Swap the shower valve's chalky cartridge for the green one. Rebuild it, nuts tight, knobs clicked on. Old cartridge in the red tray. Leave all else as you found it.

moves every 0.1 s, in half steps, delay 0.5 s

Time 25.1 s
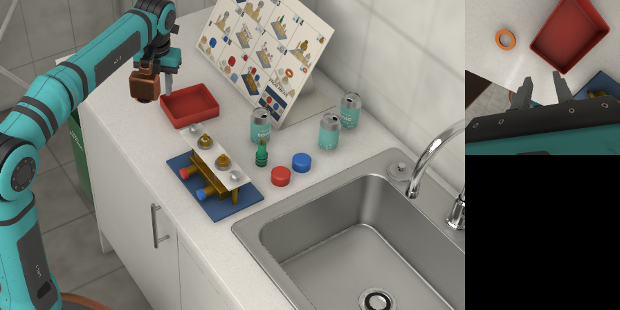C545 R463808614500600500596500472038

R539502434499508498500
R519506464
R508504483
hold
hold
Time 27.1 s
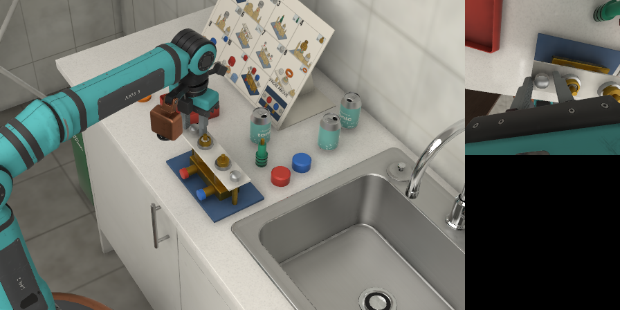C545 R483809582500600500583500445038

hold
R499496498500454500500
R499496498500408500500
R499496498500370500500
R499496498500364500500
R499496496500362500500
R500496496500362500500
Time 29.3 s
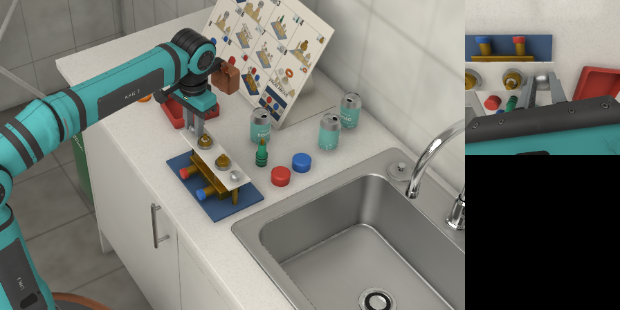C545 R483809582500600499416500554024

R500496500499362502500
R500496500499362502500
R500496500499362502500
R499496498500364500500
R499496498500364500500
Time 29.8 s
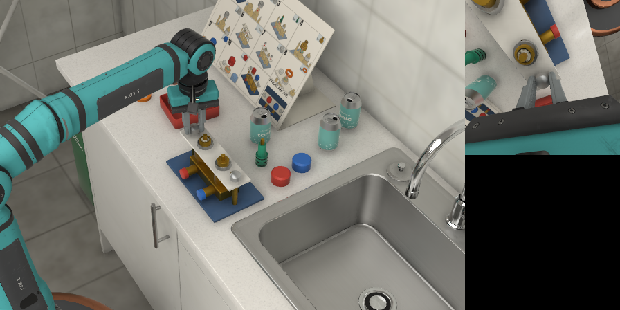C545 R483809582500600500411500454024

R499496498498362501500
R500496498498370500500
R498496498500410500500
R499496497500456500510
R499496497500488500509
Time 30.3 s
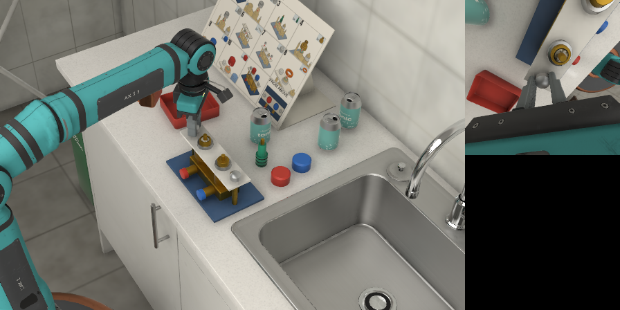C545 R483809582500600500495500400024

hold
R498498499
R498498499500508500500
R498498499500548500500
R498498499500592500500
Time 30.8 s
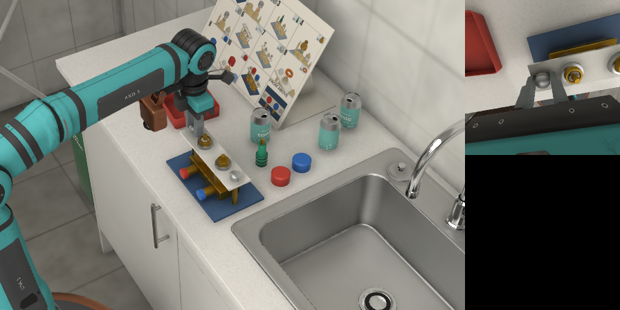C545 R483809582500600500554500416034

R496498498500626500500
R499498497500636500500
R498498498500636500500
R498498498500636500500
R498498499500636500500
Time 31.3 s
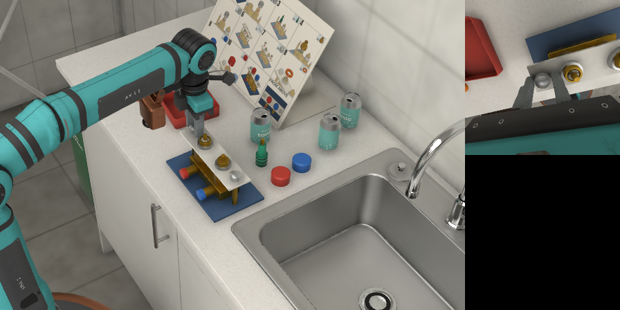C545 R483809583500600500532500405033

R498498496502636499500
R499498498502636499500
R498498499501636498500
R498498499500636500500
R499498498500636500500
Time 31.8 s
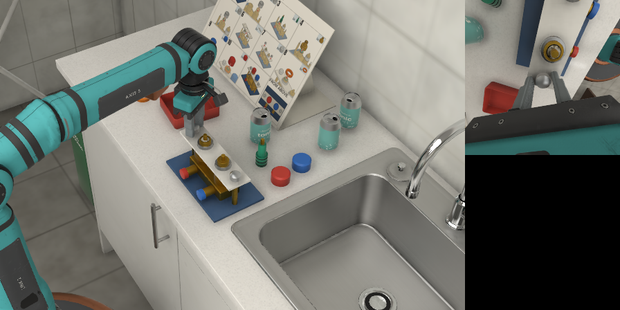C545 R483809583500600499435499424033

R498496498500636500500
R498496498500638498500
R497498499499638498500
R498498497499636498500
R497498497501636499500
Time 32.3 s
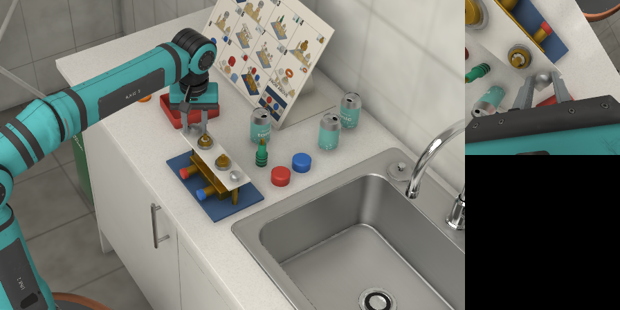C545 R483809583499600500402500518033

R498496499501636498500
R498498499501636498500
R498498500500628500500
R498498498500590500500
R498498499500546500500
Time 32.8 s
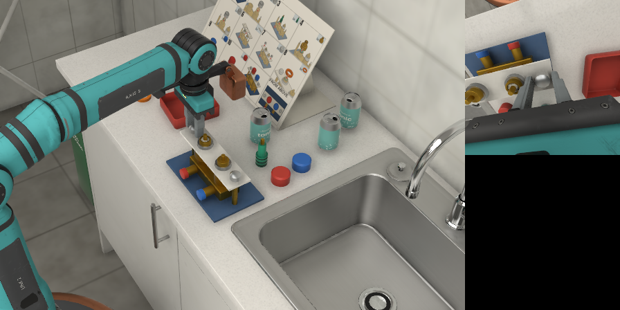C545 R483809582500600500467500594033

R499498498
R499498498498500501467
hold
hold
hold
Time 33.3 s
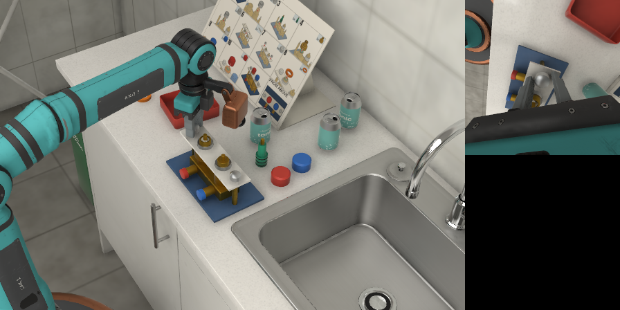C545 R483809582500600500546500589033

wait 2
R499498498500454500500
R499498498500406500500
R499498498500370500500
R498498499500364500500
R498498498500364500500
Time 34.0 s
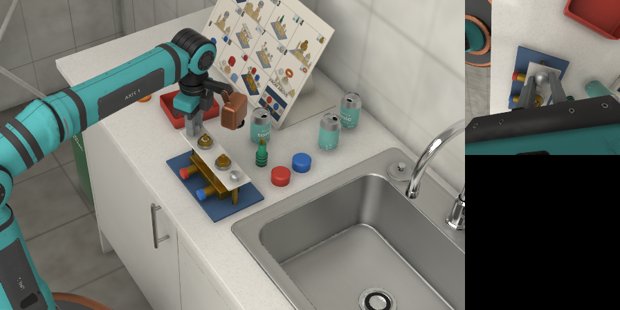C545 R483809582500600500546500589025

R498498498500364500500
R499498497500364500500
R499498497500364500500
R500498497500364500500
R498498497500364500500
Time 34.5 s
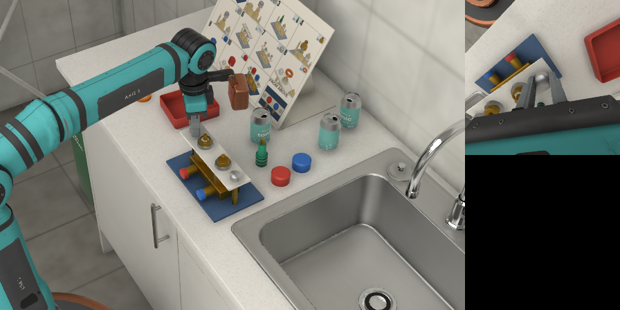C545 R483809583500600500463500593025

R499498496500364500500
R499498496500364500500
R500498496500364500500
R501498496500362500500
R502498496500362500500
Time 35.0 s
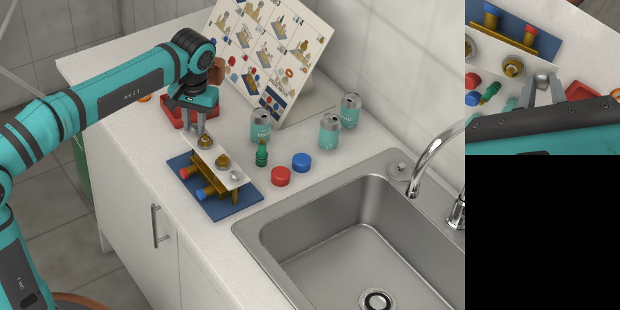C545 R483809583500600500401500515025

R503498497500364500500
R500498497499364498500
R501498497499364498500
R501498498499364498500
R502498498500372500500
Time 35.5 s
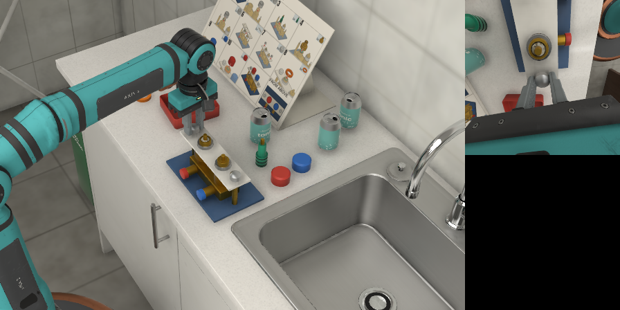C545 R483809583500600500438500422025

R502498498500410500500
R503498499498454499510
R503498499499488497508
hold
R497496498
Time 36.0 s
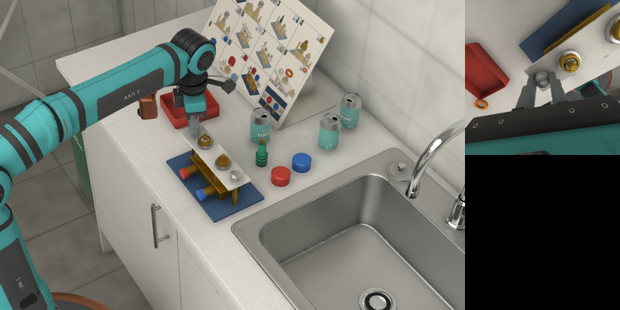C545 R482809582500600500536500407025

R497496498500510500500
R497498498500548500500
R498498499500592500500
R498498499501624498500
R499496497501634498500
